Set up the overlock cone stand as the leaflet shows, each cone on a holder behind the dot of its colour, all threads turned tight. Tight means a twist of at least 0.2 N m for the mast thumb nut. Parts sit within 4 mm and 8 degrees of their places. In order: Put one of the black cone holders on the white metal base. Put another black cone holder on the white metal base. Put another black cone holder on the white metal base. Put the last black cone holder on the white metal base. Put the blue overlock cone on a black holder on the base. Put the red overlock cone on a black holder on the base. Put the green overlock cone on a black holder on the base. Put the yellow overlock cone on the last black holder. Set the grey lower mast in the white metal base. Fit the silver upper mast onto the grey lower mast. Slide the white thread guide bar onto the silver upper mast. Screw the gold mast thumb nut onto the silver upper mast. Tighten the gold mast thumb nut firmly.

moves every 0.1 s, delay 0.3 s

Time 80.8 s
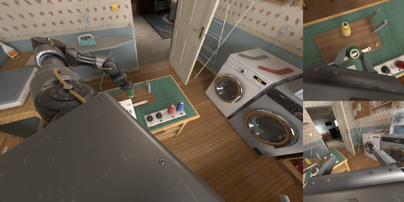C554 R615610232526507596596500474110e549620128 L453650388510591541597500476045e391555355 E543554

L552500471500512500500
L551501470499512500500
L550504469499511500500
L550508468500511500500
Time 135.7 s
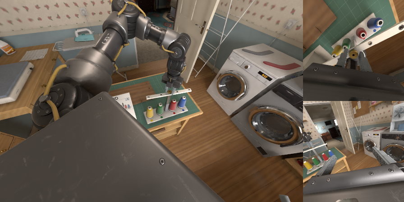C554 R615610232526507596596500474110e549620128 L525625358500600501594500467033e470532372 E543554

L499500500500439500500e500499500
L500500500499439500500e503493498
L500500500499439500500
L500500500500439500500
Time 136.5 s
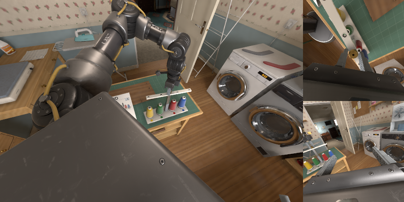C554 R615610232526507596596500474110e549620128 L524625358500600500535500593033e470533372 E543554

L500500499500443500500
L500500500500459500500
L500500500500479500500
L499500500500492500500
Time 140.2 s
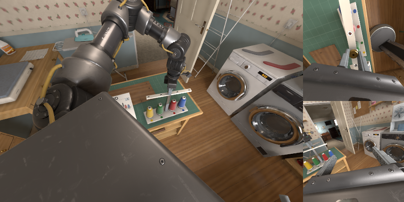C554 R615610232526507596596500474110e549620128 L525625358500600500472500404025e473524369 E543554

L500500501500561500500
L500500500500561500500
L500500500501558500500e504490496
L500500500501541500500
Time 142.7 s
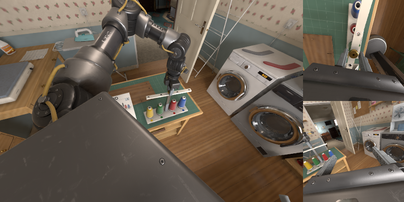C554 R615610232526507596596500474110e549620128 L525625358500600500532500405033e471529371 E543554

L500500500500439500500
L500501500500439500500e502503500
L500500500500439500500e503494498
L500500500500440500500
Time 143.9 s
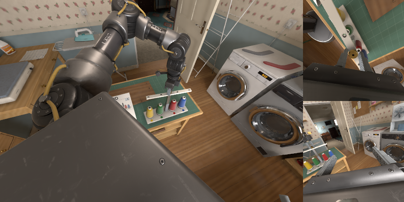C554 R615610232526507596596500474110e549620128 L525625358501600501535499594033e470532371 E543554

L499500500500442500500
L500500500500459500500e502498499
L500500500500479500500
L500500500500493500500
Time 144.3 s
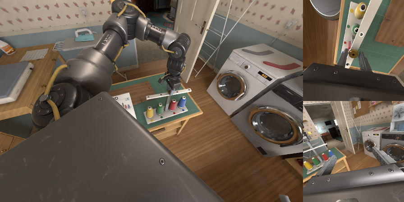C554 R615610232526507596596500474110e549620128 L525625358500600500455500589033e470533372 E543554

hold
hold
L500500500500500500480
hold
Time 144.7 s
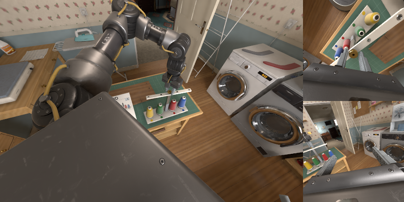C554 R615610232526507596596500474110e549620128 L524625358500600500424500565033e470532372 E543554

hold
hold
hold
hold
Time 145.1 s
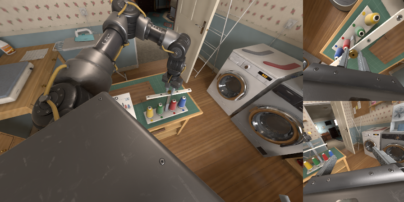C554 R615610232526507596596500474110e549620128 L525625358500600500424500565025e470532372 E543554

L500500500500523500500
L500500500500546500500
L500500500500560500500e502493498
L500500500500560500500
L500500500500560500500e503490497
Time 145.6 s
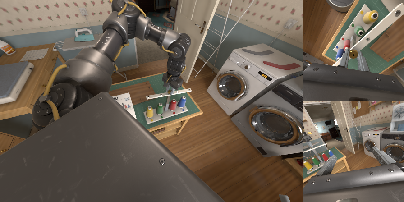C554 R615610232526507596596500474110e549620128 L525625358500600500437500578024e470532372 E543554

L500500500500561500500
L500500500500562500500
L500500500500562500500
L500500500500561500500e503491497
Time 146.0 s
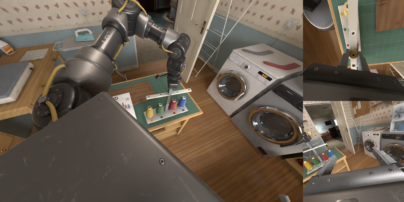C554 R615610232526507596596500474110e549620128 L525625358500600500514500599024e471529371 E543554

L500500500501561500500
L500500500501561500500
L500500500501561500500
L500500501500561501500
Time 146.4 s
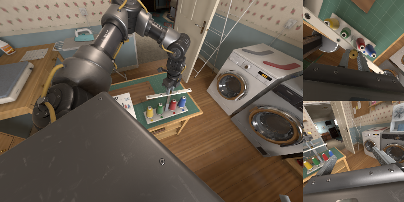C554 R615610232526507596596500474110e549620128 L525625358501600500588499548024e472525370 E543554

L500500501500561501500e501500500
L500500500500560500500
L499500500500561500500
L499500500500560500500e498501501
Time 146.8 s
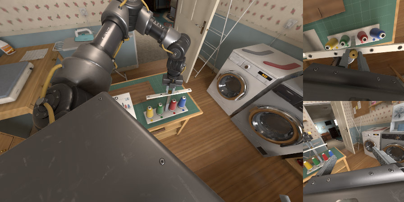C554 R615610232526507596596500474110e549620128 L525625358500600500595500468024e473524369 E543554

L500499500501560500500
L500499500501561500500
L500500500500561500500
L500500500500561501500e500503501
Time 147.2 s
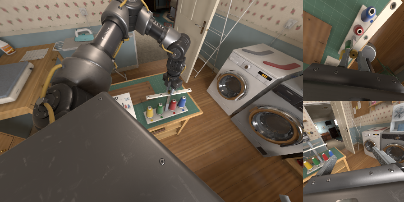C554 R615610232526507596596500474110e549620128 L524625358500600500550500414024e473524369 E543554

L500500500500561501500
L500500500500561500500
L500500500500561500500
L500500500500561500500e499502501
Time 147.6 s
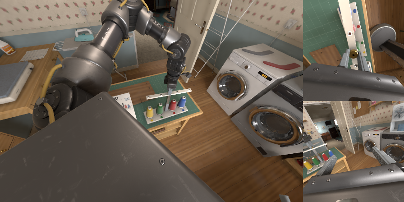C554 R615610232526507596596500474110e549620128 L525625358500600501461500408024e473525369 E543554

L500500500500562500500
L500500500500561500500
L500500500500558500500
L500499500500541500500
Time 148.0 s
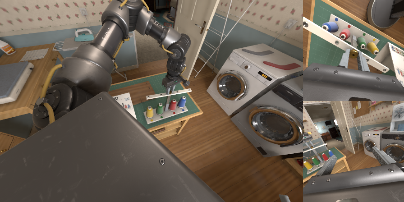C554 R615610232526507596596500474110e549620128 L525625358500600501410500456024e473524369 E543554

L500499500500522500510
L500499500500508500509
hold
hold
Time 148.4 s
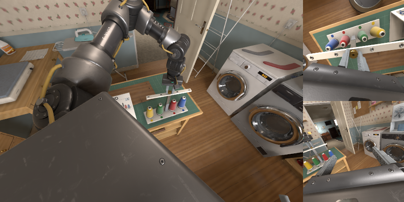C554 R615610232526507596596500474110e549620128 L525625358501600500402501521024e473523369 E543554

L500500500
hold
hold
L500500500500477500500
L499500500500454500500
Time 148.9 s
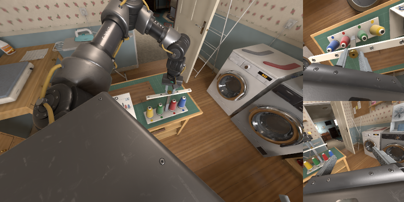C554 R615610232526507596596500474110e549620128 L525625358501600500403501525033e473523369 E543554

L499500500500441500500e498506502
L499500500500439500500
L500500500500439500500
L500500500500438500500
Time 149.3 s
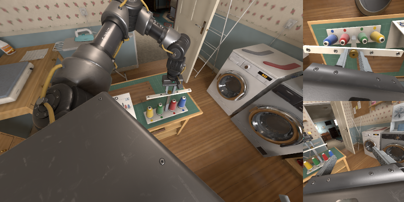C554 R615610232526507596596500474110e549620128 L525625358500600500401501487033e473524369 E543554

L500500500500439500500e498506502
L500500500500440500500
L500500500500439500500
L500500500500439499500
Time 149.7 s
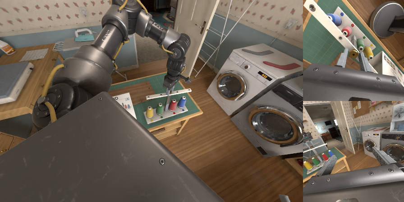C554 R615610232526507596596500474110e549620128 L525625358500600500451500413033e472528370 E543554

L500500500500438499500e499506501
L500500500500439500500
L500500500500439500500
L500500500500440500500
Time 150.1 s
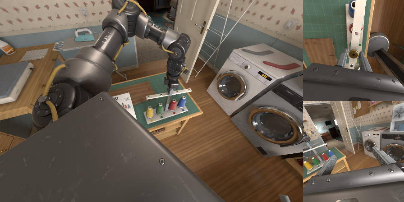C554 R615610232526507596596500474110e549620128 L524625358500600500521500402033e471530371 E543554

L500500500500439500500e499503501
L500500500500439500500e501495499
L500500500500439500500
L500500499500439500500e500500500
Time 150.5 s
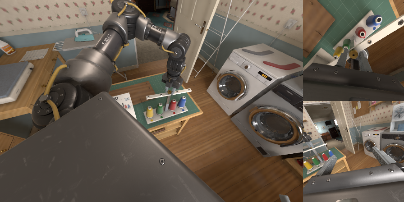C554 R615610232526507596596500474110e549620128 L525625358500600500586500449033e470533372 E543554

L500500499500439500500
L500500500500439500500e499496500
L500500500500439499500e501497499
L500499500500439499500
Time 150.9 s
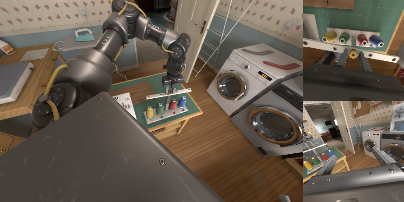C554 R615610232526507596596500474110e549620128 L525625358500600500596500529033e470532372 E543554

L500500499500439500500
L499500500499438500500e501498499
L500500501500439500500e501494499
L500500501500439500500
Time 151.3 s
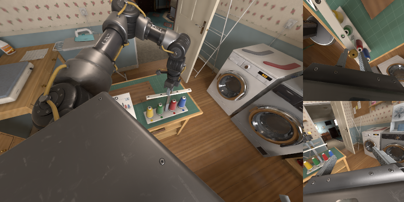C554 R615610232526507596596500474110e549620128 L525625358501600501544499590033e470532372 E543554

L500500499500439500500e500505501
L499500500500442499500
L500500500500458499500
L500500500500478500500
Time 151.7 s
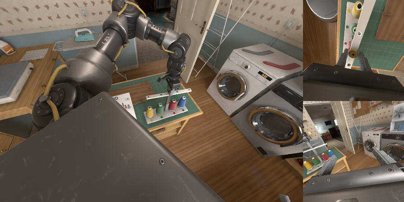C554 R615610232526507596596500474110e549620128 L525625358500600501455499589033e470533372 E543554

L500500500
hold
L500500500500500500500
L500500500500500500479
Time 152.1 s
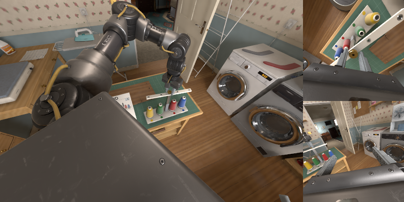C554 R616610232526507596596500474110e549620128 L525625358500600501424500565033e470534372 E543554

hold
hold
hold
hold
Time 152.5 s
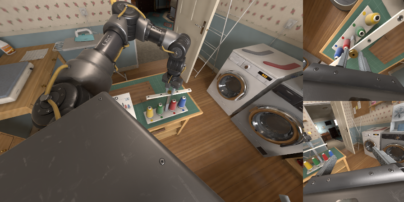C554 R615610232526507596596500474110e549620128 L525625358500600501424500565025e470534372 E543554

hold
L500500500500523500500e501496499
L500500500500546500500
L499500500500560500500e501491498
L499500500500561500500
L500500500500561501500
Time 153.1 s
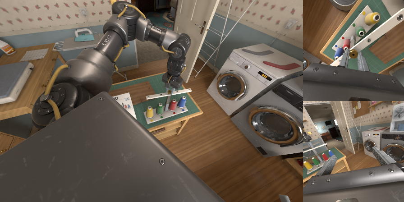C554 R615610232526507596596500474110e549620128 L525625358500600501429500571024e470534372 E543554

L500500500500561501500e503492498
L500500500500561501500
L499500500501561500500
L499500500501561500500e504493497
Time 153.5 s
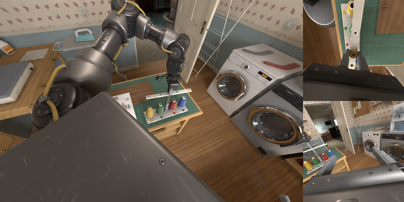C554 R615610232526507596596500474110e549620128 L525625358501600500514500599023e471530371 E543554

L499500501501561501500
L500500501501561501500
L500500501500561501500e504491497
L500500500500561500500
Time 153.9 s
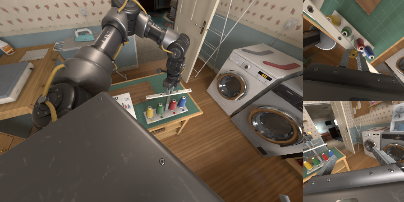C554 R615610232526507596596500474110e549620128 L525625358501600500576499565023e471528371 E543554

L500500500500561500500
L500500500501561500500
L500500500500561500500e500501500
L500500500500561500500
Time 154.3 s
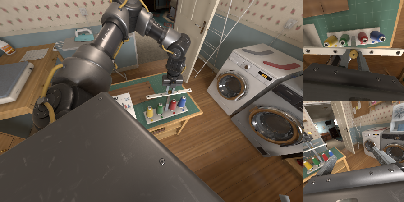C554 R615610232526507596596500474110e549620128 L525625358500600500599500489023e472525370 E543554

L500500501500561500500
L500500500501561500500e501501500
L500500500501561500500
L500500500501561500500
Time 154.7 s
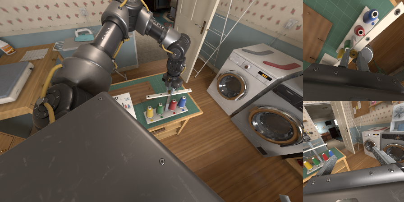C554 R615610232526507596596500474110e549620128 L525625358500600500560500420023e473524369 E543554

L500500501500561500500
L500500501501562500500e499503501
L500500501501561500500
L500500500501561500500
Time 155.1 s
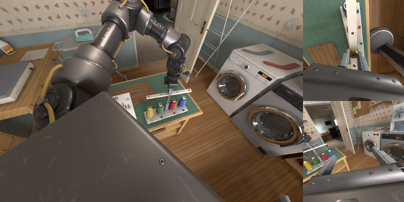C554 R615610232526507596596500474110e549620128 L525625358500600500471500404023e473524369 E543554

L500500500500561500500
L500500500500560500500
L500500500500557500500
L500500500501541500500
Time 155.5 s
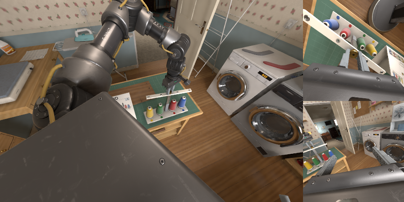C554 R615610232526507596596500474110e549620128 L525625358500600500415500447023e473524369 E543554

L500500500501523500510
hold
L500500500500503500500
hold
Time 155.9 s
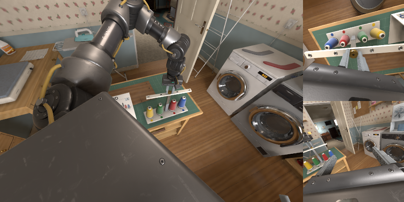C554 R615610232526507596596500474110e549620128 L525625358500600500401500517023e473522368 E543554

L500500500500500500500
hold
hold
L500500500500477500500e500500500
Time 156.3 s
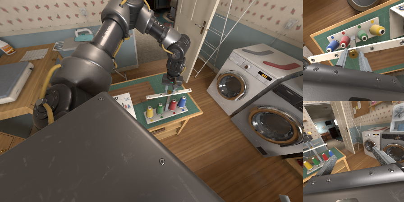C554 R615610232526507596596500474110e549620128 L525625358500600500403500525033e474522368 E543554

L500500500500454500500
L500500500500440500500
L500500500500438500500
L500500501500438499500e496507503
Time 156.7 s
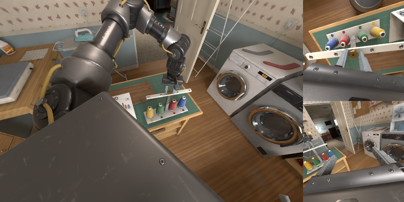C554 R615610232526507596596500474110e549620128 L525625358500600501400500497033e474523368 E543554

L499500500500439499500
L499499500500438500500
L500500500500439500500
L500500500500438500500e498506502
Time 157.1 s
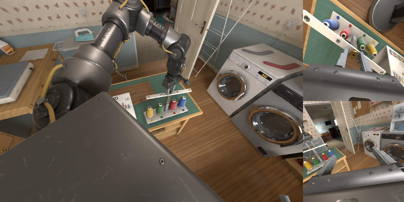C554 R615610232526507596596500474110e549620128 L525625358500600501435501424033e472526370 E543554

L500500500500439499500
L500500500500439500500
L500500500500438500500
L500500500500439500500e500505501
